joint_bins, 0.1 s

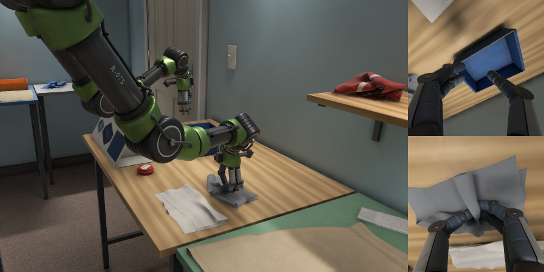R joints -19 28 59 38 -75 103, 605 26 15, 0 -1 -100, -2 -100 1, 0, tips 0 -8 141, 12 10 144, -12 10 143. L joints 18 26 90 -18 -74 -148, 658 436 187, 14 0 -99, 65 75 9, 40, tips 0 29 146, 12 -28 147, -12 -28 147. Torso joints 648. Base. Camera 22 -824 537, 47 82 -32, 87 -49 3

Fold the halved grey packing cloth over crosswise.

128 128 128 128 128 128 1 128 128 128 128 128 128 128 127 128 128 128 128 128 128 128 80 128 128 128 128 128 128 128 128 128 128 128 128 128
